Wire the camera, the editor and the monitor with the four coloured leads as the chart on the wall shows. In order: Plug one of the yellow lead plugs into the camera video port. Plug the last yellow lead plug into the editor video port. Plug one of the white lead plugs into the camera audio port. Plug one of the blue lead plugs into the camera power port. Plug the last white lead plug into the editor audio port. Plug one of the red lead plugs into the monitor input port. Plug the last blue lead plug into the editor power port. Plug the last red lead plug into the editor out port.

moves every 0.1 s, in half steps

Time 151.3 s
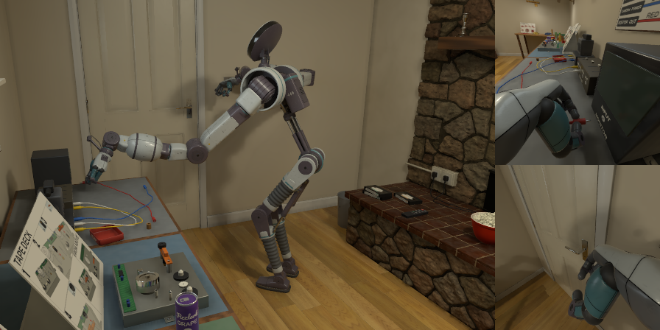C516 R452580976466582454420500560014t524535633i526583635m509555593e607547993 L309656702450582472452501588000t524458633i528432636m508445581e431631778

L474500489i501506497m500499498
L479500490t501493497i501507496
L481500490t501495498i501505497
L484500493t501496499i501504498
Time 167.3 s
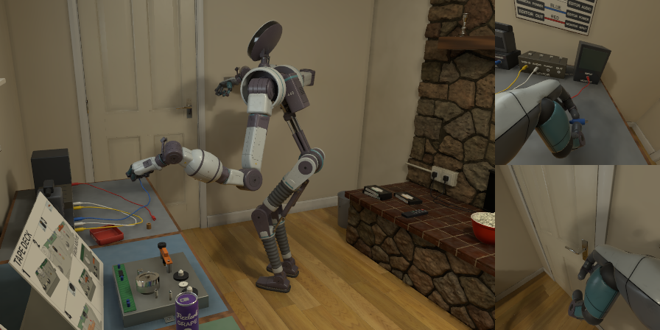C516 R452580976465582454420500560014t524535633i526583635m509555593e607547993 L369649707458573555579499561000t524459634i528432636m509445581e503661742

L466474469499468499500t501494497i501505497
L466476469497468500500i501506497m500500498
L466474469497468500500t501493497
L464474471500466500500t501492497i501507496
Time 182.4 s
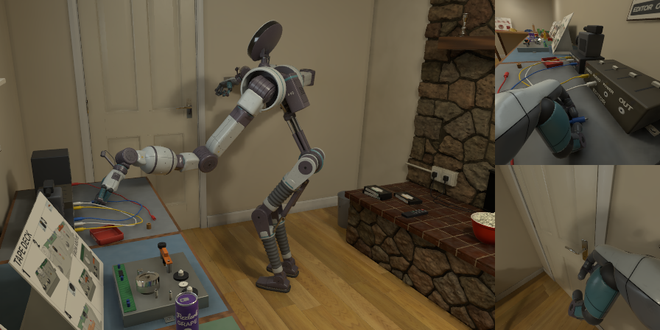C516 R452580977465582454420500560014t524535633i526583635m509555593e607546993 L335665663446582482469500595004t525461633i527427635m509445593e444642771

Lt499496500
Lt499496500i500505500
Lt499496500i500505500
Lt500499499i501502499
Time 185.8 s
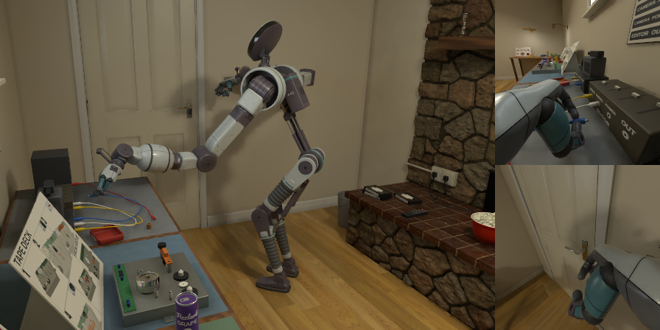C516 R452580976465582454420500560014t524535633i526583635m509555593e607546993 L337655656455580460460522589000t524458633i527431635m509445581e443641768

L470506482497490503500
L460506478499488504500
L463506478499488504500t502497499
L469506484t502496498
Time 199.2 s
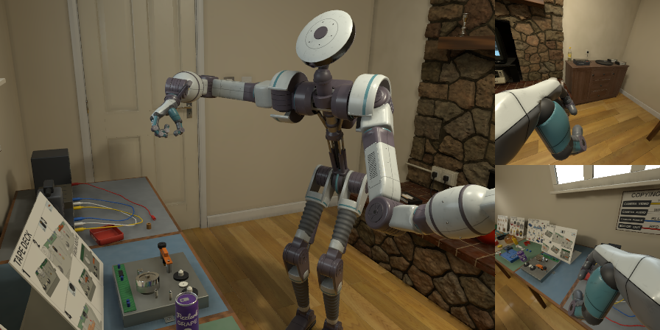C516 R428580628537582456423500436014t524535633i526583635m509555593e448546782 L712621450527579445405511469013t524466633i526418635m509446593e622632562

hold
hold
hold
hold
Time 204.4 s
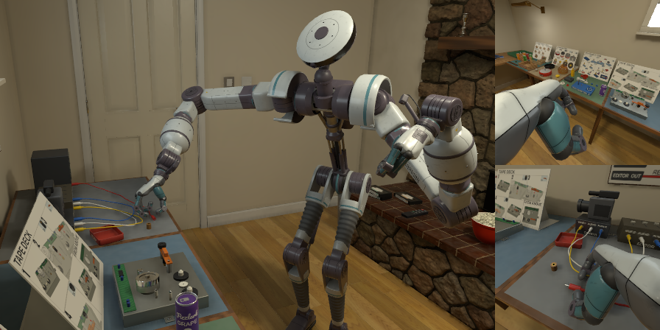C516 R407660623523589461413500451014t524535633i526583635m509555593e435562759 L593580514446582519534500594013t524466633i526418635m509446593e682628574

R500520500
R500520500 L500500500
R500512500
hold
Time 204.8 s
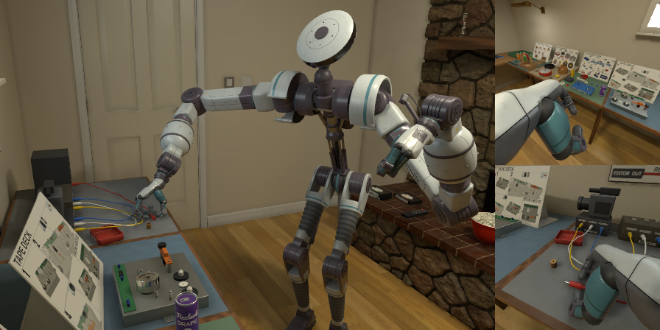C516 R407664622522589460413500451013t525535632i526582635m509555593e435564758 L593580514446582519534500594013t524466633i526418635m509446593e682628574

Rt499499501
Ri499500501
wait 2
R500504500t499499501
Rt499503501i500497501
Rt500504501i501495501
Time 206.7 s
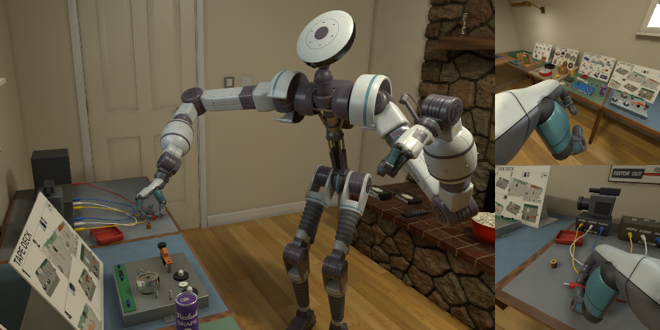C516 R407664622522589461413500451000t524542633i527568636m509554590e435564757 L593580514446582519534500594013t524466633i526418635m509446593e682628574

R500500500m500500496
R500496500m500500496
R500488500t501507497m500500496
R500480500t501506498i501495497m500500496
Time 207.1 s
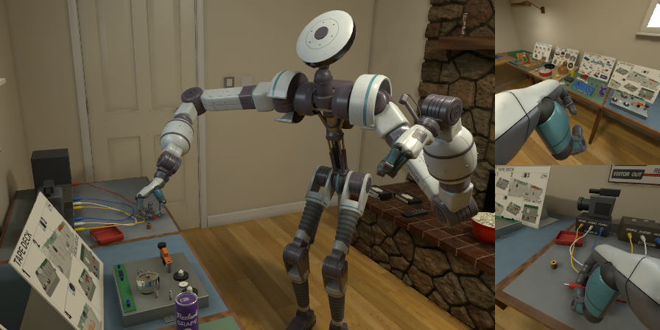C516 R407662622522589461413500451000t524542633i527568636m509554585e435563758 L593580514446582519534500594013t524466633i526418635m509446593e682628574

R500472500t501504499i501496498m500500496
R501468501
R500466500m500501498
R500468500
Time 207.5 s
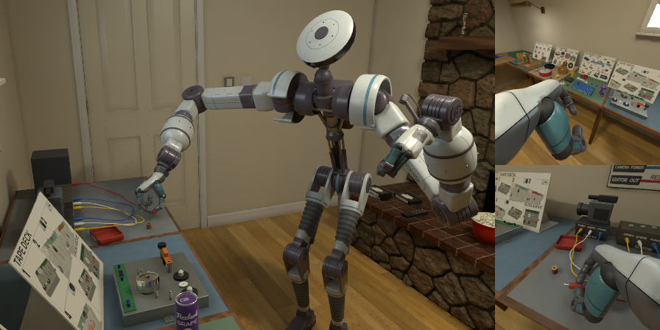C516 R407657622522589461413500451000t524542633i528568636m509555581e435561760 L593580514446582519534500594013t524466633i526418635m509446593e682628574

R499472499
R500482500
R500490500
hold
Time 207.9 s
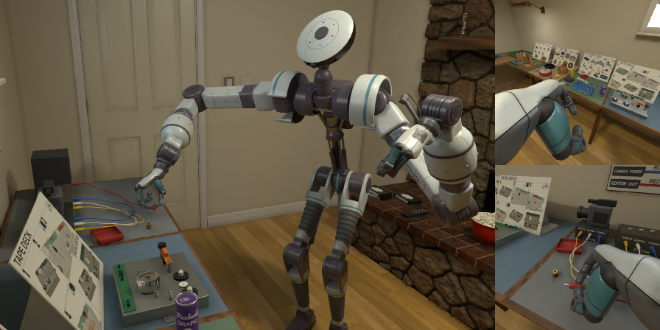C516 R407653622522589461413500451000t524542633i528568636m509555581e436560761 L593580514446582519534500594013t524466633i526418635m509446593e682628574

hold
hold
R488490513500506500500
R474478527500510500500
R458464540500516500500
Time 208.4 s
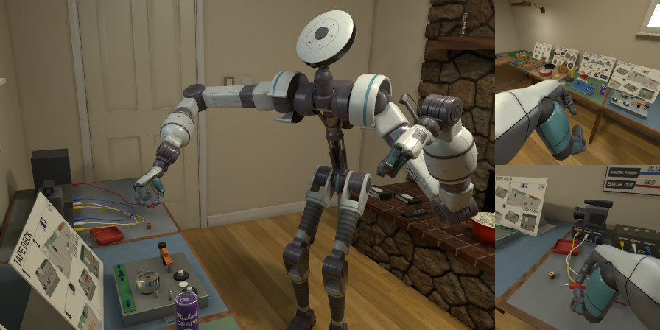C516 R405651624521589460412500453000t524542633i528568636m509555581e437559763 L593580514446582519534500594013t524466633i526418635m509446593e682628574

R451456548500520500500
R444452552500522500500
R446454553500520500500
R444456552500522500500
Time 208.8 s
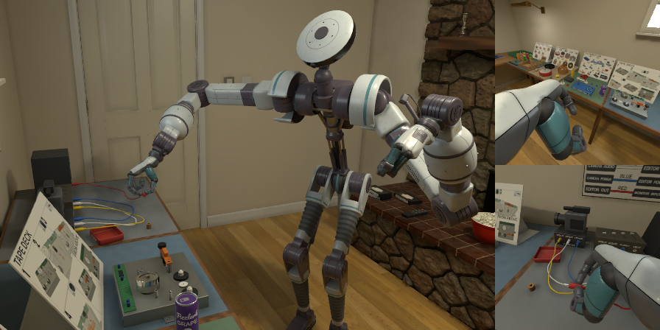C516 R394642634515589457406500467000t524542633i528568636m509555581e441554771 L593580514446582519534500594013t524466633i526418635m509446593e682628574

R442460552500524500500
R440468551500528500500
R440474548500530500500
R444484543501532501500m500500501
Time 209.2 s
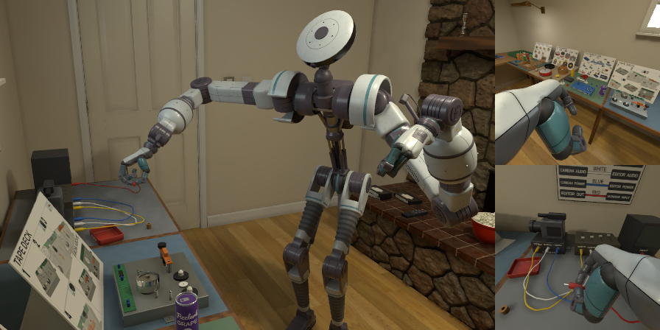C516 R382635645507589455401500485000t524542633i528568636m509555581e444551776 L593580514446582519534500594013t524466633i526418635m509446593e682628574

R446492539501532501500
R448498533501532501500
R451502531501532501500t501506498i501495497m500500499
R454506528501532501500i501494497m500500498
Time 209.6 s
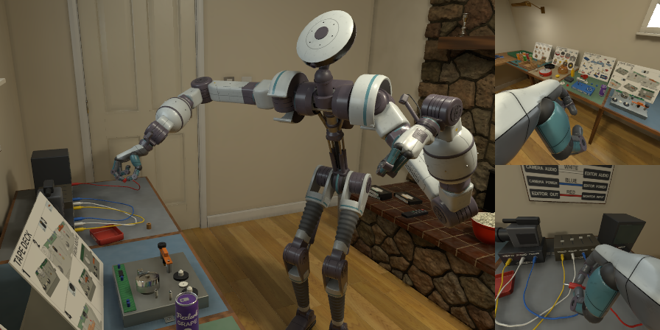C516 R372634651498589454400500504000t524542633i528568636m509555581e443551775 L593580514446582519534500594013t524466633i526418635m509446593e682628574

R455510526501532501500t501507498i501493497
R455512526501532501500t501507497i501493496m500500498
R457512525501530501500t501508497
R455510523501530501500
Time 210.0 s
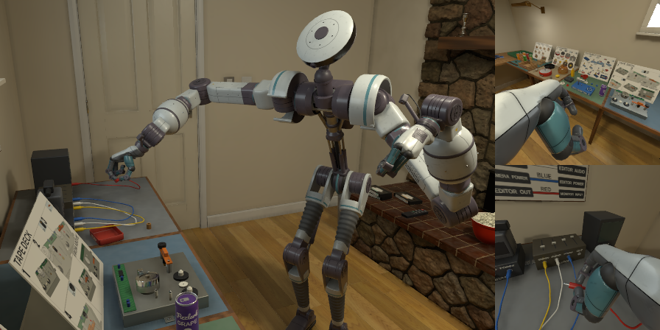C516 R363635657488589456403500526000t524542633i527568636m509555579e442552773 L593580514446582519534500594013t524466633i526418635m509446593e682628574

R455508523501532501500t501507497
R455510523500532500500
R455510523500532500500
R454510525503532500500i501494497
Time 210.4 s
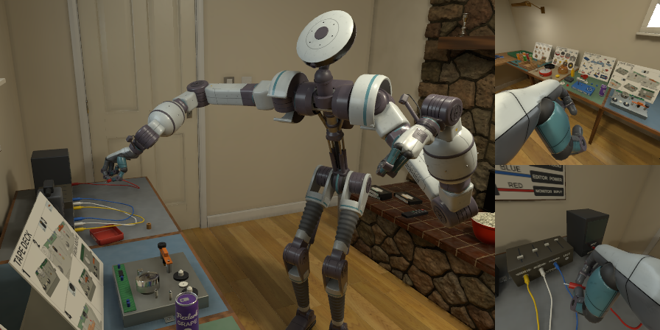C516 R353637662480589459411501546000t524542633i527568636m509555579e439555768 L593580514446582519534500594013t524466633i526418635m509446593e682628574

R457510522503532500500t501506497e481512465
R461520518499532496500e481510462
R465526513493534493500t501507497i501493496
R469538512491536489500t501508497
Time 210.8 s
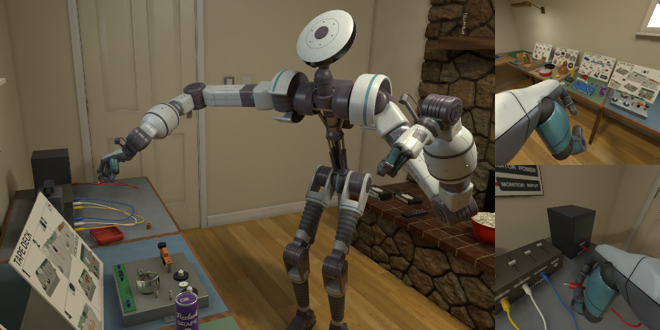C516 R344640666473589463423503564000t524542633i527568636m509555579e436557761 L593580514446582519534500594013t524466633i526418635m509446593e682628574

R469540509488536489500
R468542510486536489500
R468542510486536489500
R470538510487534490500
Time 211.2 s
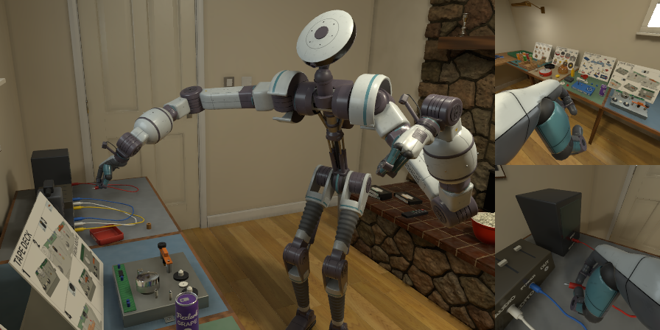C516 R337650669471588462445517582000t524542633i527568636m509555579e433561754 L593580514446582519534500594013t524466633i526418635m509446593e682628574

R476532507489530492500
R483522506490522496500
R489514506494514497500
R494506503497508500500
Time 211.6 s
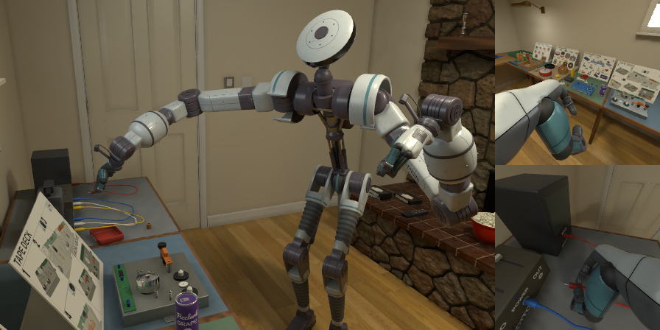C516 R333655670468586460460525588000t524542633i527568636m509555579e431564749 L593580514446582519534500594013t524466633i526418635m509446593e682628574

Rt501505497i501495497
R500500500t501504498i501496498
Rm500500502
hold
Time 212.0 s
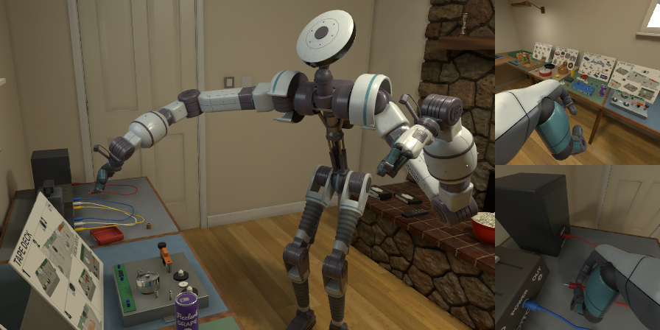C516 R333655670467586461461526588000t524542633i528568636m509555579e431564749 L593580514446582519534500594013t524466633i526418635m509446593e682628574

Rm500500502
hold
hold
R484500490500504497500
R467500482501510496500
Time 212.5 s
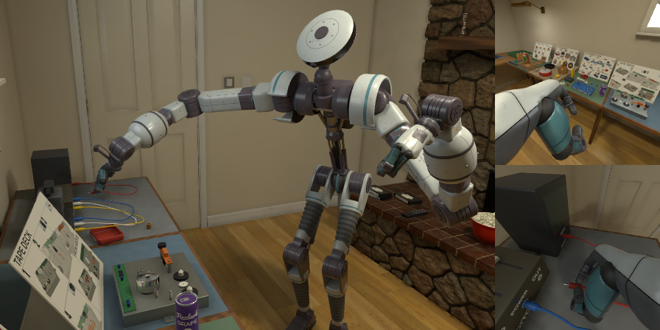C516 R332655670467586461462526589000t524542633i528568636m509555581e431565748 L593580514446582519534500594013t524466633i526418635m509446593e682628574

R457502475501512496500m500500501
R459502477503512497500t501505498m500500499
R467500482t501506498i501495497
R474498486i501494497m500500498
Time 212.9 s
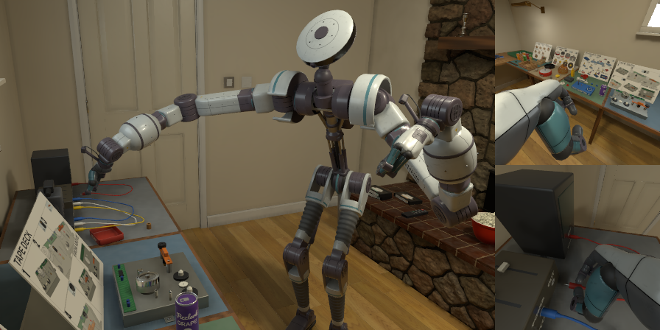C516 R324656665467587464469526591000t524542633i528568636m509555580e428568736 L593580514446582519534500594013t524466633i526418635m509446593e682628574

R477498492t501507497i501493496
R479498490t501505498i501495498
R483500492t501504498i501496498
R489502495m500500501
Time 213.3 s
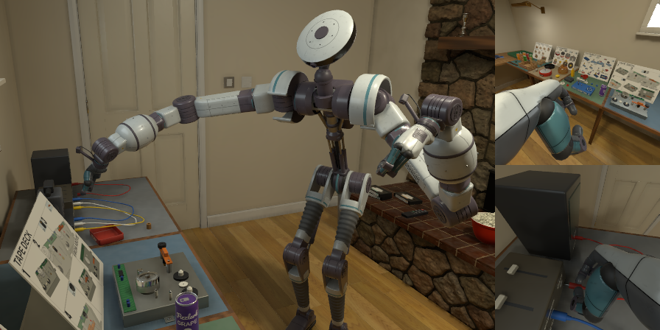C516 R320655664467587464469526591000t524542633i528568636m509555579e427569732 L593580514446582519534500594013t524466633i526418635m509446593e682628574

R493500496i500496498m500500502
R494500497
R496498499500502500500
R497498500
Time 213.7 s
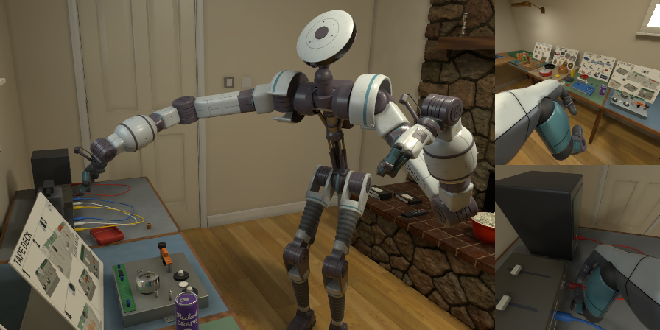C516 R318655663467587464469526592000t524542633i527568636m509555581e427570730 L593580514446582519534500594013t524466633i526418635m509446593e682628574

R499500499
R499504499
R497504497
R496500499
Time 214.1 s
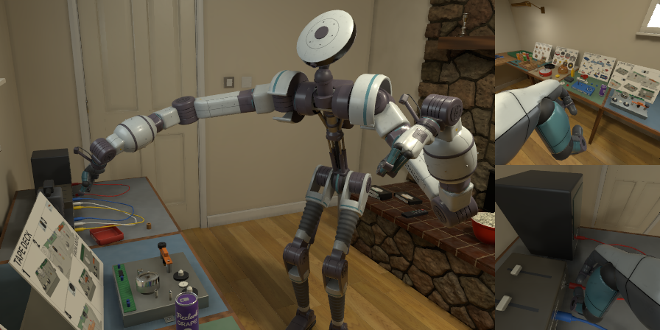C516 R318656663467587464470526592000t524542633i527568636m509555581e427570729 L593580514446582519534500594013t524466633i526418635m509446593e682628574

R496498499
Rt501505498i501495497
Rt501506498i501494497m500500499
Rm500500498
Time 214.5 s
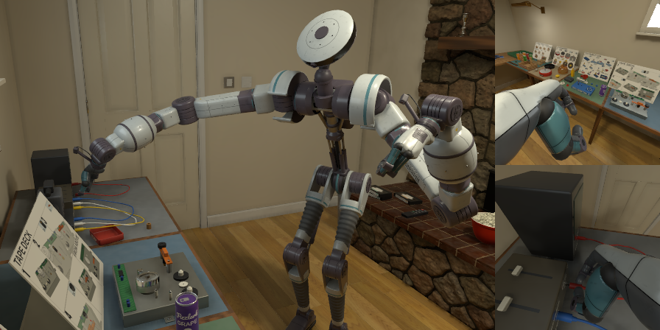C516 R318655663467587464470526592000t524542633i527568636m509555581e427570729 L593580514446582519534500594013t524466633i526418635m509446593e682628574

Rt501507497i501493496
R497500497t502512495i502488494m500500501
R494500497t503519491i504482489m500500501
R493498496500502500500t504521489i504480487
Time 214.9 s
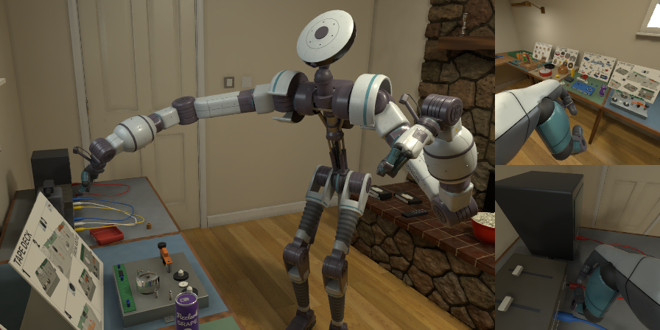C516 R318655663467587464470526592000t523542633i527568636m509555580e427570729 L593580514446582519534500594013t524466633i526418635m509446593e682628574

R490498496t504522489m500500499
R490500493500504500500
R490498493i504479486m500500498
R489498495e495496482
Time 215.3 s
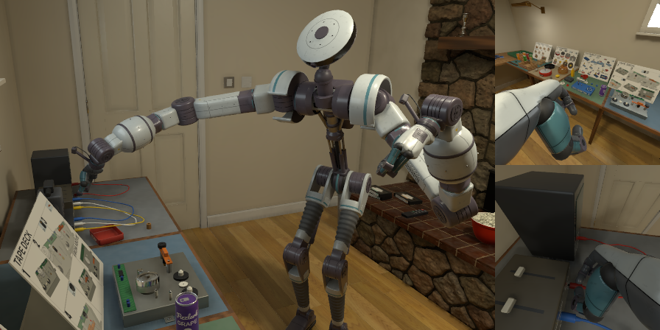C516 R317655662466587465471526592000t523543633i528568636m509555580e427571727 L593580514446582519534500594013t524466633i526418635m509446593e682628574

R486498495
hold
R489500495
R487500493
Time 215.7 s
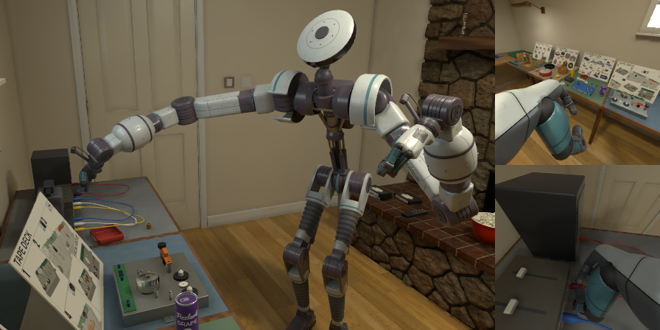C516 R316655662466587465472526592000t521544633i527568637m509555578e427570726 L593580514446582519534500594013t524466633i526418635m509446593e682628574

hold
R489500495
R490500496
R490500496
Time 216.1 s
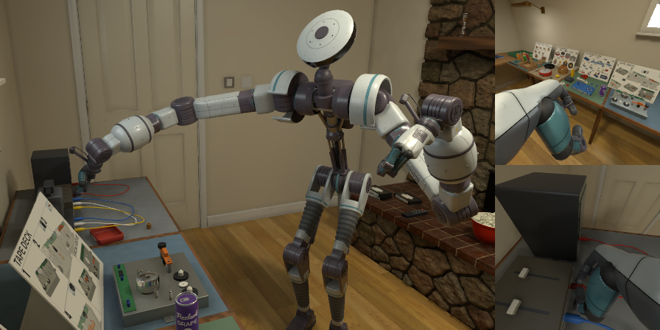C516 R315655661466587465472526592000t521544633i527568637m509555578e426570724 L593580514446582519534500594013t524466633i526418635m509446593e682628574

hold
R489500495
hold
R489500495
R489500495
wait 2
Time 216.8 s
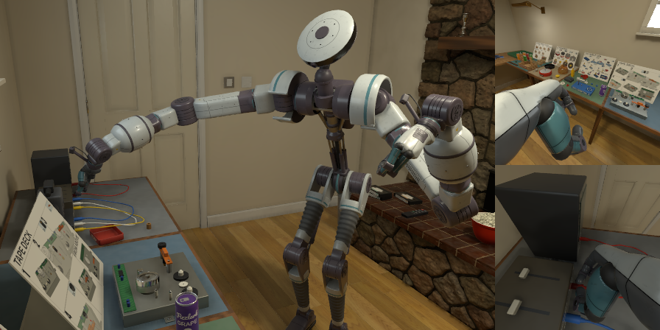C516 R315655661466587465472526592000t520544633i527569637m509555578e426571724 L594580514446582519534500594013t524466633i526418635m509446593e682628574

R494500497
R503500500
hold
hold
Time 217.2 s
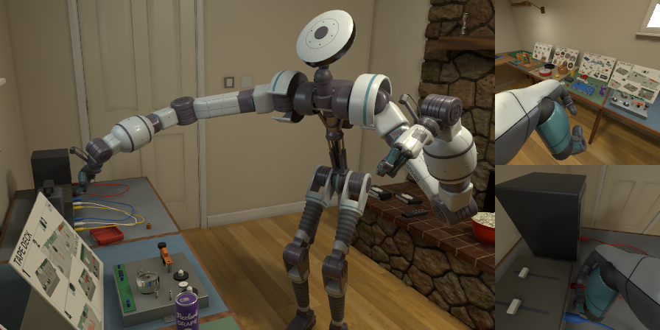C516 R315655661466587465472526592000t521544633i528568637m509555578e426570725 L593580514446582519534500594013t524466633i526418635m509446593e682628574

hold
R497500500t504516492i503483489
Rt501506498i501494497
Rt500499500i499500500
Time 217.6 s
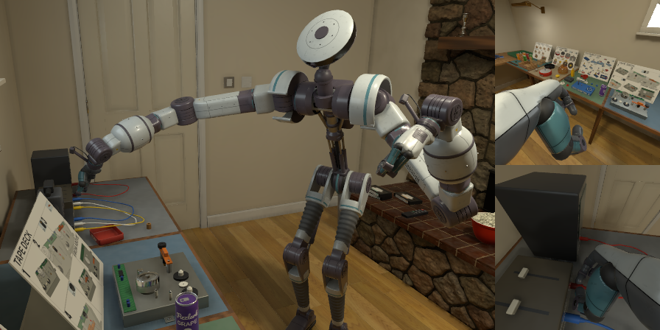C516 R315655662466587465472526592000t521543633i528568637m509555578e426570725 L593580514446582519534500594013t524466633i526418635m509446593e682628574

Ri499501500
R499500499t501499500i500501500
R500500497501500499500t500499500i500501500
Rt500497500i500503500
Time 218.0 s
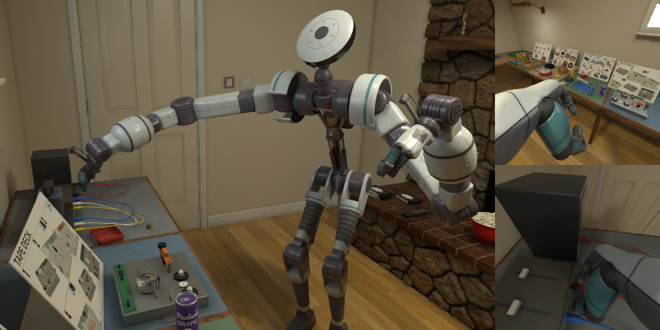C516 R315655661466588466472526592001t521542633i527570637m509555578e426570724 L593580514446582519534500594013t524466633i526418635m509446593e682628574

Rt501493500i499509499m500499504
Rt502493500i499512498m500498508
Rt503496500i499507498m500499511
Rt502500500i499502499
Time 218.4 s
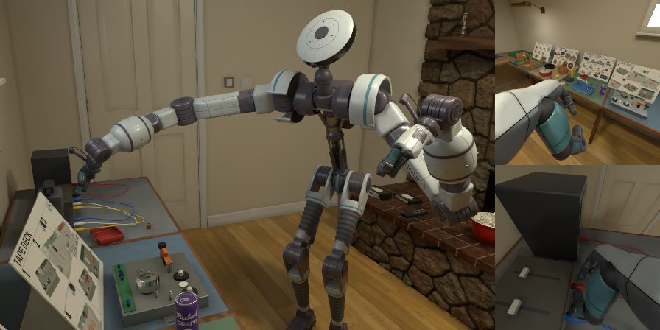C516 R315655661466588466472525593012t523535633i526581635m509553588e426570724 L593580514446582519534500594013t524466633i526418635m509446593e682628574

Rt501502500i500499500m500501506
R501498501i500499500
R502484507i500499500
R506466514t501497500i500502500
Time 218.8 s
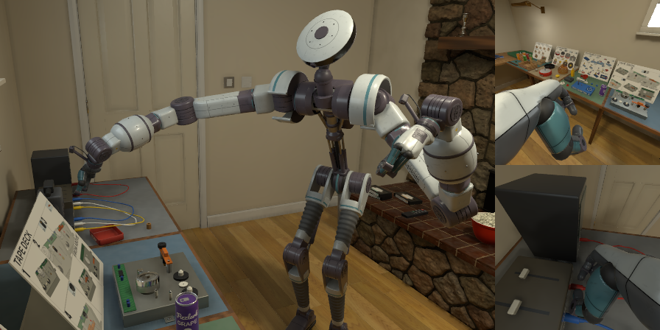C516 R315653662466588466472525593010t524537633i526580635m509554592e426570725 L593580514446582519534500594013t524466633i526418635m509446593e682628574

R514450517
R524444518503500500500
R540438519506500503500t500499500
R553430520509500503500m499500501
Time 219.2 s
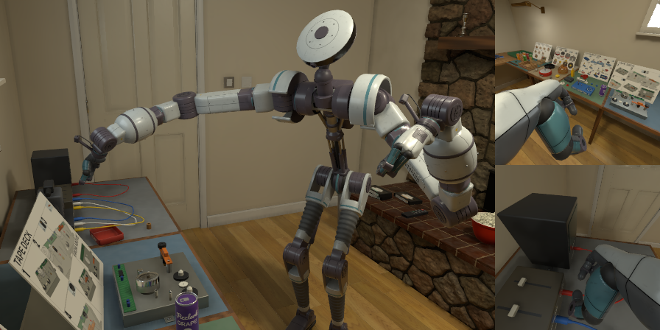C516 R321642666465588468472523593014t524534633i526582635m509554592e427565734 L593580514446582519534500594013t524466633i526418635m509446593e682628574

R565420521510500501500
R568416521510500501500
R563424522510500501500
R553436517510500501500
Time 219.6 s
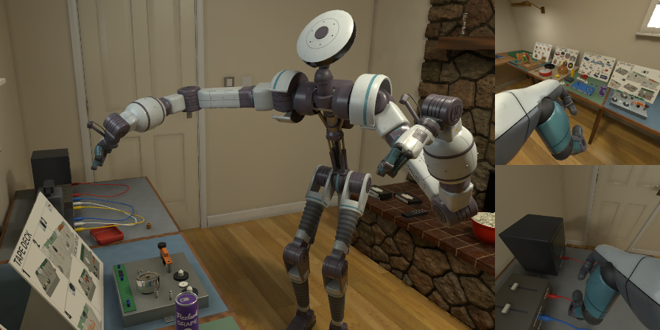C516 R334626670463589474471516594014t524534633i526582635m508554593e430559747 L593580514446582519534500594013t524466633i526418635m509446593e682628574

R538454512
R527468507504500499500
R513482504
hold
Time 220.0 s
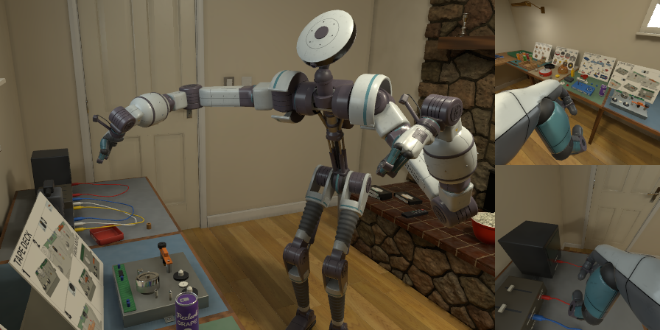C516 R339620672463590476471513595014t524534633i526582635m508554593e431556751 L593580514446582519534500594013t524466633i526418635m509446593e682628574

hold
hold
hold
hold
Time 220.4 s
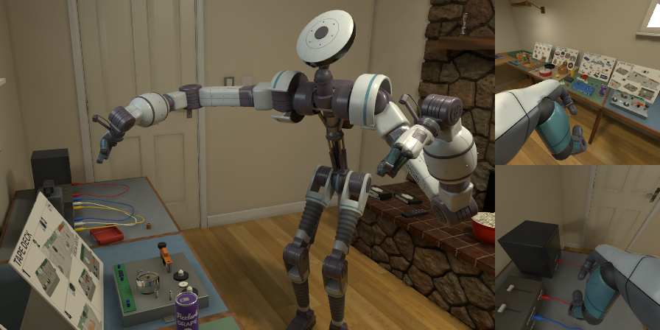C516 R339620672463590476471513595014t524534633i526582635m508554593e431556751 L593580514446582519534500594013t524466633i526418635m509446593e682628574

hold
hold
hold
hold
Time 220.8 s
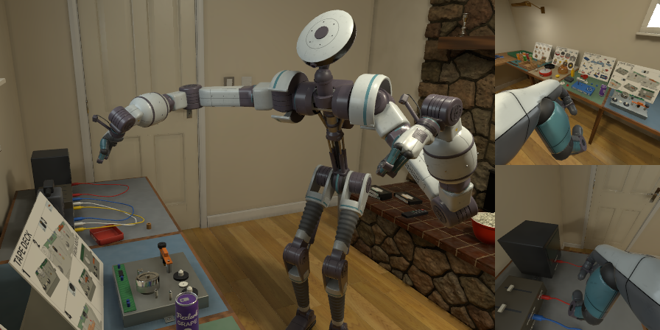C516 R339620672463590476471513595014t524534633i526582635m508554593e431556751 L593580514446582519534500594013t524466633i526418635m509446593e682628574

done
